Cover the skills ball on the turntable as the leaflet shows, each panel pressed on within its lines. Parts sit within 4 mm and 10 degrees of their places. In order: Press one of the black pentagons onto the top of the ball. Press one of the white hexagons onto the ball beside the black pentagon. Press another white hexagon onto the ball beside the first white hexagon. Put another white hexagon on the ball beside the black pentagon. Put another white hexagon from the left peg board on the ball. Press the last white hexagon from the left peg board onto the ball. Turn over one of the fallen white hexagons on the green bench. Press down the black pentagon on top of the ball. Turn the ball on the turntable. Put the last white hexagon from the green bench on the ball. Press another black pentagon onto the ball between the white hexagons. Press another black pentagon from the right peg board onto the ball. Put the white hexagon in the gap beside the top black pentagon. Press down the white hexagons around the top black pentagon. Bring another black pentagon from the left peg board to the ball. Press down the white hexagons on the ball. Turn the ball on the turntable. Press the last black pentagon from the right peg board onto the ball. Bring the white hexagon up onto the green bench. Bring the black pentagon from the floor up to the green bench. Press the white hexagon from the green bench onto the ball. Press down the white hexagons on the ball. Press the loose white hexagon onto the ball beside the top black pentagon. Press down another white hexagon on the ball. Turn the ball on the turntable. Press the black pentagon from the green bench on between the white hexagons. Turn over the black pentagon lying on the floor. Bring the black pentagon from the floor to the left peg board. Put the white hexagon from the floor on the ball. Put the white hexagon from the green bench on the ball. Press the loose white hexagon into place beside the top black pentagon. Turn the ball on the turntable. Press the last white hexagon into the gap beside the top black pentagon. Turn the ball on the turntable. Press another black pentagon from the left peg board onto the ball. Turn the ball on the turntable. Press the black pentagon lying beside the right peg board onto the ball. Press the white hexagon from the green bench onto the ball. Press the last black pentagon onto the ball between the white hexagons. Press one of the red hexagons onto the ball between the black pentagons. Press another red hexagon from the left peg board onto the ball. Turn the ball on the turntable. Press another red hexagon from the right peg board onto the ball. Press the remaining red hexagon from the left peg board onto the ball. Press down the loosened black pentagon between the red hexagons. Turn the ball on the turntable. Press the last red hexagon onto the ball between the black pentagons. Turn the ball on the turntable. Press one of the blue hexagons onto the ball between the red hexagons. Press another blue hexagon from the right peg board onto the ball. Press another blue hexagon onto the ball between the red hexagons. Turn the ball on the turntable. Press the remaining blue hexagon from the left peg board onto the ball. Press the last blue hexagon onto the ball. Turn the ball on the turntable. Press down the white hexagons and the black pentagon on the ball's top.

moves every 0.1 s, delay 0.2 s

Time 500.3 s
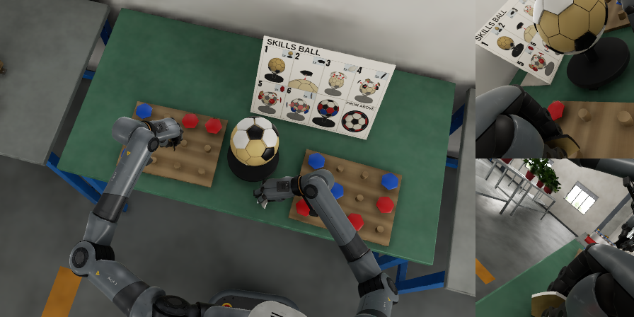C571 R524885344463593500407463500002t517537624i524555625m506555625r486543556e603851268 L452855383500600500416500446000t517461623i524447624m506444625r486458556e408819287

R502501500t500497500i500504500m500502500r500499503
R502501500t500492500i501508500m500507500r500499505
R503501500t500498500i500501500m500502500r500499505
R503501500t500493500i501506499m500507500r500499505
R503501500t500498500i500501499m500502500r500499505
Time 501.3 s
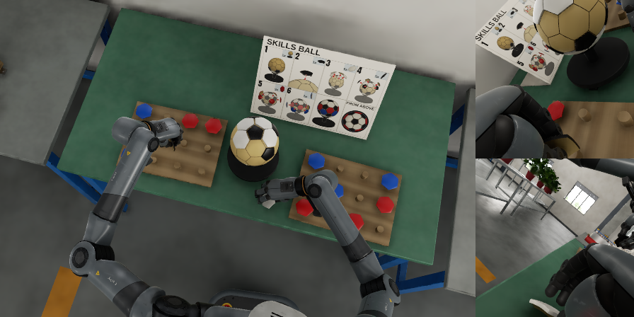C571 R527886344463593499407463499024t516526623i525567625m506567625r487540566e604851268 L452855383500600500416500446000t517461623i524447624m506444625r486458556e408819287

R502499500t500498500i500502500m500501500
R502498500t500493500i501506500m500506500
R503498500t500498500i500501500m500501500
R503499500t501493500i501506500m500507500
R503499500t501498500i500501500m500502500
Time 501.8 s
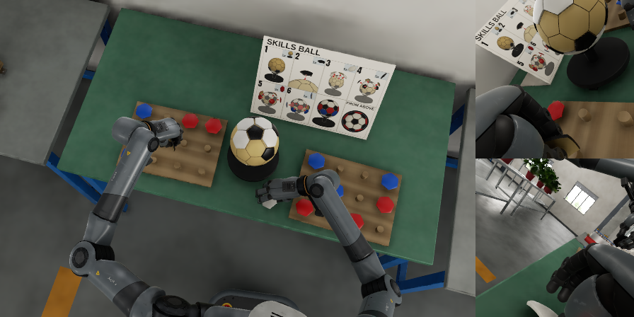C571 R528885344463593500407463500038t516519623i526574625m506574625r487540567e605850267 L452855383500600500416500446000t517461623i524447624m506444625r486458556e408819287

R503499500t500493500i501507500m500507500 Li500505498m500503498
R502498500t500489500i501510500m500510500
R503494499t500489500i501512500m500511500
R505489499
R504484500
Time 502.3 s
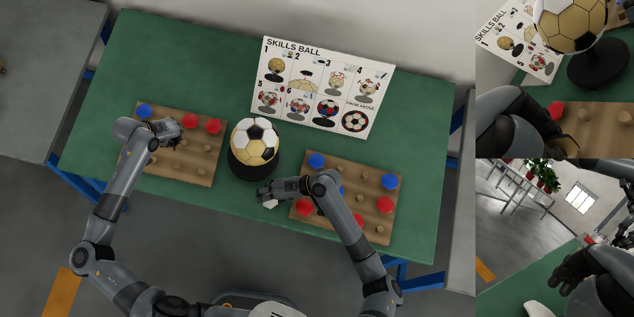C571 R530884344463593500407463500058t517509624i527584625m506584625r487540567e605850267 L452855383500600500416500446000t517461623i524446624m506445624r486458556e408819287

R501479500
R500475500
R500475500
R500484500
hold
